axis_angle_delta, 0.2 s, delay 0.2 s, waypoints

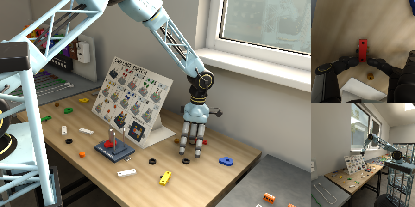R 212 -715 11, 0 0 -100, -79 61 0, 20, tips 0 -23 158, 30 125 157, 0 20 160, -30 124 157. Camera -610 -166 636, 83 -37 -43, -39 -92 3

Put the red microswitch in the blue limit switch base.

position: 0.0 0.0 -0.2; rotation: -0.03 -1.00 -0.06 0.4; gripper: 1.3; thumb: 0.0 0.3 0.0; index: 0.0 -0.1 0.0; middle: 0.0 -0.5 0.0; ring: 0.0 -0.1 0.0
